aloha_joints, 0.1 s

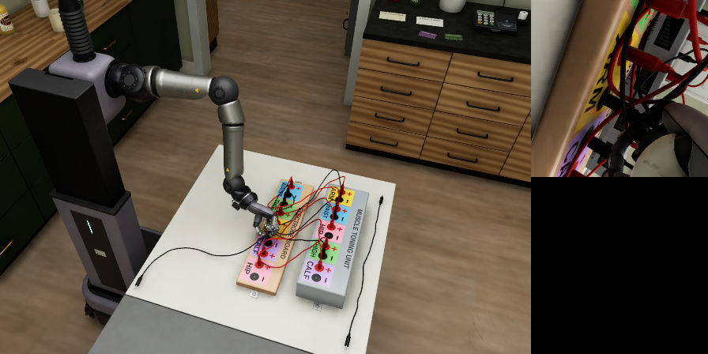R joints -43 102 110 94 19 52 -48, -104 -654 53, -79 -36 -50, 41 -91 1, 0, tips 13 33 89, 17 42 89, 5 37 55, -8 34 49. Torso joints 824. Base. Camera -954 -943 1185, 68 24 -69, 34 -94 1
[-0.750, 1.785, 1.913, 1.638, 0.326, 0.900, -0.840, 0.00, 0.013, 0.033, 0.089, 0.017, 0.042, 0.089, 0.005, 0.037, 0.055, -0.008, 0.034, 0.049, 0.824, 0.000, 0.000, 0.000]

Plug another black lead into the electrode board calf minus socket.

[-0.749, 1.759, 1.915, 1.615, 0.320, 0.898, -0.846, 0.00, 0.014, 0.033, 0.090, 0.016, 0.044, 0.091, 0.005, 0.038, 0.055, -0.008, 0.035, 0.049, 0.824, 0.000, 0.000, 0.000]
